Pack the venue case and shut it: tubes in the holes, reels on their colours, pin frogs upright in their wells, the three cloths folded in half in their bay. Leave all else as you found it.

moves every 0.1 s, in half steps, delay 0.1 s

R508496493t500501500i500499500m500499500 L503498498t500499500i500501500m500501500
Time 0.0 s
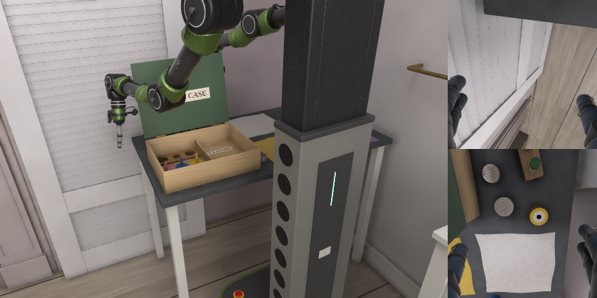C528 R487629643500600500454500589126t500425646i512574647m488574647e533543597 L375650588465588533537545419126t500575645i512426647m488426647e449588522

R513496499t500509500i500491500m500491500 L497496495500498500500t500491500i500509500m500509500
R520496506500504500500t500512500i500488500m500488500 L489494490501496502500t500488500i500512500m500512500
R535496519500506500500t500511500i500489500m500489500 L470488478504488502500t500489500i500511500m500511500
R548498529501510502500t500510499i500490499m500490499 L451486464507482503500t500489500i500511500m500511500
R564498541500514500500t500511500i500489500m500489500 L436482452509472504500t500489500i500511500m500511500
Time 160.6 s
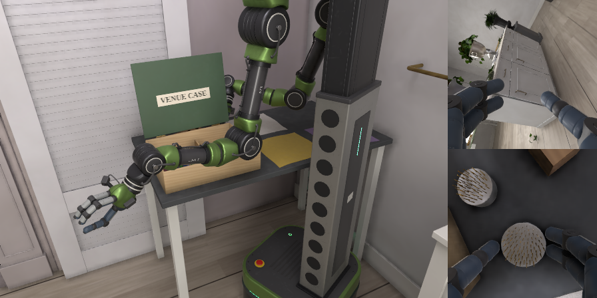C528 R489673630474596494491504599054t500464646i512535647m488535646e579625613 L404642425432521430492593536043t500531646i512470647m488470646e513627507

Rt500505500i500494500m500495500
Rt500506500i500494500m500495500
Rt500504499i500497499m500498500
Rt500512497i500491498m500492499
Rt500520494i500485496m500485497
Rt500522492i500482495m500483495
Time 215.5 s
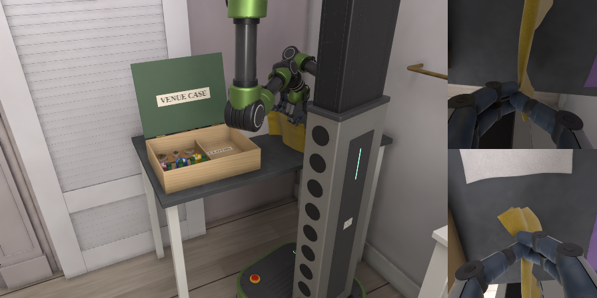C528 R555636607500600500591500541000t500500640i512501644m488508644e620592544 L571636571501600500591499541000t500494640i512487645m488488645e513594490

R457456495 L457458495
R454462493 L454462493i500520491m500519491
R451464492 L451466492
R448468492 L448468492
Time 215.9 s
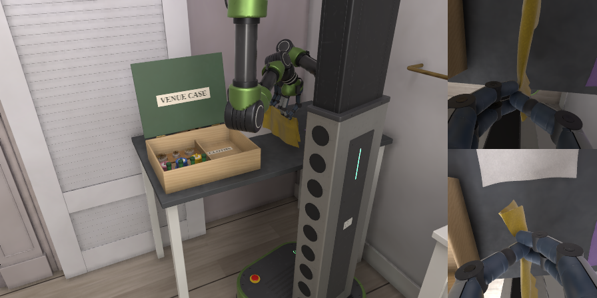C528 R547629607500600500591500541000t500500640i512501644m488508644e618593549 L563629570501600500591499541000t500494640i512487645m488488645e513594487

R446470493 L448472492
R446474493 L445474491
R445478491 L445478491
R445480491 L445482491
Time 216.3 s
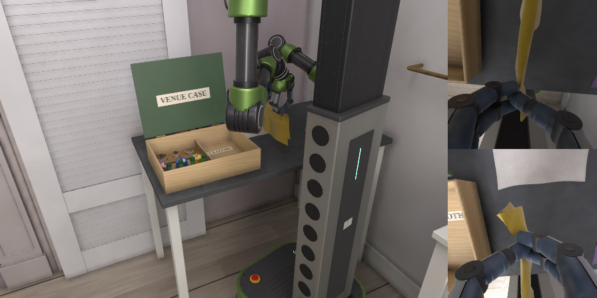C528 R538624606500600500591500541000t500500640i512501644m488508644e615594556 L554624569501600500591499541000t500494640i512487645m488488645e513594484

R445484491 L446486493
R451488492 L450490490
R456492494 L457492491
R465494493 L465496493
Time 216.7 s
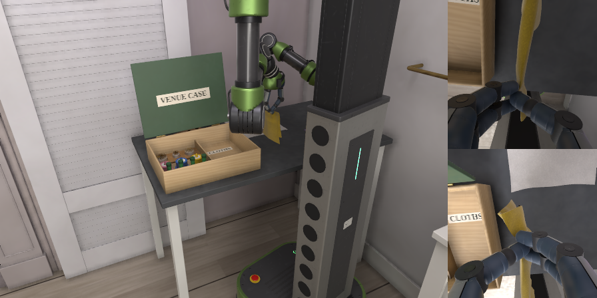C528 R529622605500600500591500541000t500500640i512501644m488508644e609595561 L545622568501600500591499541000t500494640i512487645m488488645e515593480

R475496494 L476496496
R486498497 L485498498
R495498499
hold
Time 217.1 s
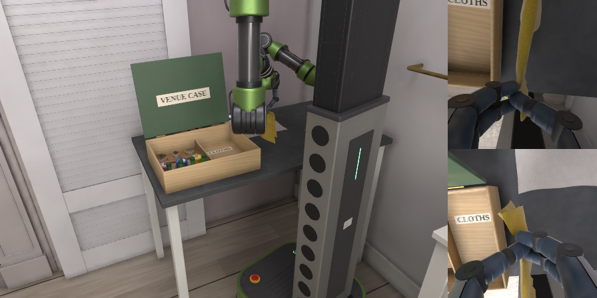C528 R524621604500600500591500541000t500500640i512501644m488508644e606595564 L540622568501600500591500541000t500494640i512487645m488488645e516593479

hold
hold
hold
hold
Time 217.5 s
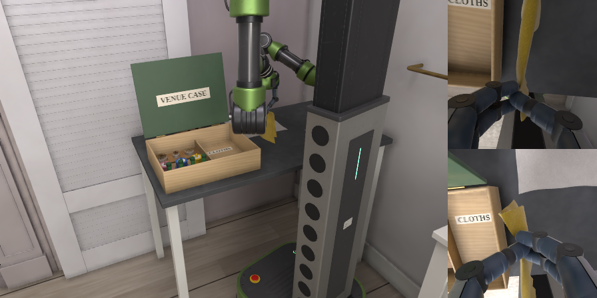C528 R524621604500600500591500541000t500500640i512501644m488508644e606595564 L540622568500600500591500541000t500494640i512487645m488488645e516593479

L503500498
hold
hold
hold
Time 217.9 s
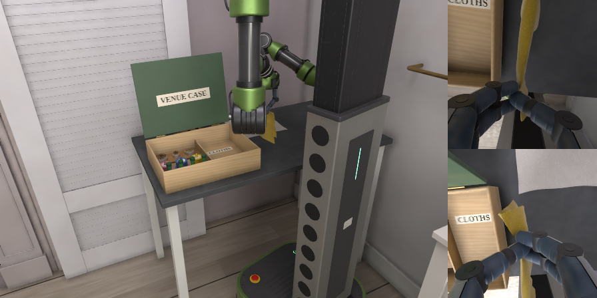C528 R524621604500600500591500541000t500500640i512501644m488508644e606595564 L540622568500600500591500541000t500494640i512487645m488488645e516593479

L501498497
hold
hold
hold
hold
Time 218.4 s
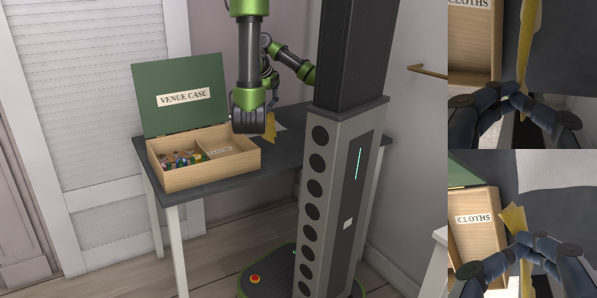C528 R524621604500600500591500541000t500500640i512501644m488508644e606595564 L540622568500600500591500541000t500494640i512487645m488488645e516593479

hold
hold
hold
hold
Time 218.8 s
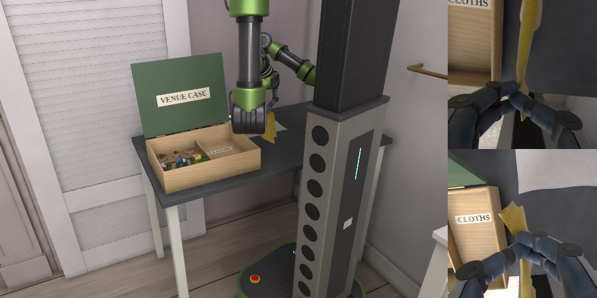C528 R524621604500600500591500541000t500500640i512501644m488508644e606595564 L540622568500600500591500541000t500494640i512487645m488488645e516593479

hold
hold
hold
hold
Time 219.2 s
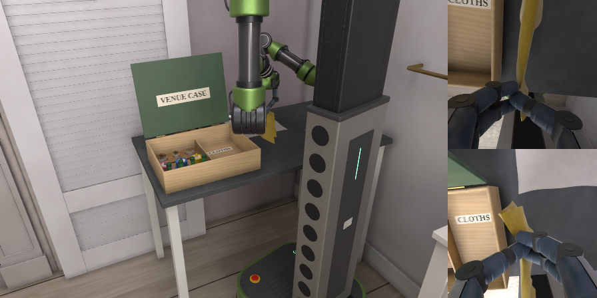C528 R524621604500600500591500541000t500500640i512501644m488508644e606595564 L540622568500600500591500541000t500494640i512487645m488488645e516593479

hold
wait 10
R498496497 L498498497
R492492495 L493494497
R481488495501500502500 L482488497503500501500
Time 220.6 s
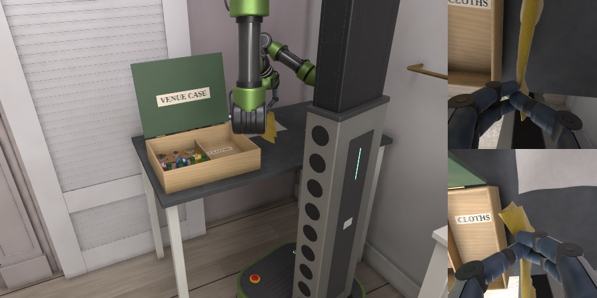C528 R524621604500600500591500541000t500500640i512501644m488508644e606595564 L540622568500600500591500541000t500494640i512487645m488488645e516593479

R471484494504500502500 L471484494
R460482492 L460482492504500502500
R452482489507500503500 L453482488504500502500
R449484484 L450486486
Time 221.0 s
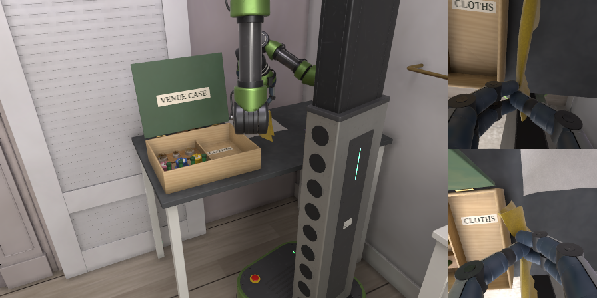C528 R520619603499600502591500541000t500500640i512501644m488508644e603595566 L536619567500600501591499541000t500494640i512487645m488488645e517593478

R447490483505500504500 L449492482504500502500
R449496477504500502500 L450498479
R449502477505500504500 L451504476
R450508474 L452512475501500502500
